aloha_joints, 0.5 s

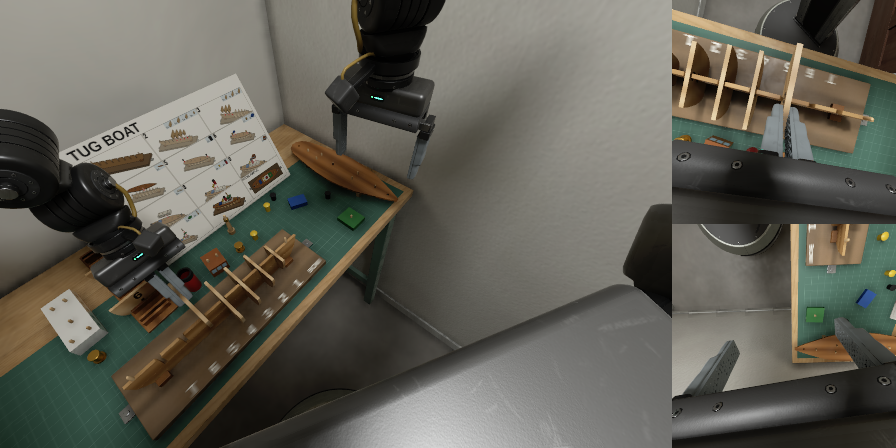R joints 144 26 -124 122 -59 36 -131, 430 -202 317, 0 0 -100, 74 67 0, 110. L joints 107 31 -116 116 -56 29 -151, 398 160 139, -37 -23 -90, -54 84 0, 5. Torso joints 710. Base. Camera 120 -27 598, 58 -20 -79, -33 -94 0
[1.875, 0.550, -2.026, 2.024, -0.986, 0.511, -2.637, 0.04, 2.505, 0.445, -2.170, 2.124, -1.026, 0.636, -2.283, 1.00, 0.710, 0.000, 0.000, 0.000]

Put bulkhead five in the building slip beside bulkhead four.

[1.857, 0.536, -2.030, 2.024, -0.980, 0.495, -2.653, 0.00, 2.504, 0.445, -2.170, 2.122, -1.026, 0.636, -2.284, 1.00, 0.710, 0.000, 0.000, 0.000]
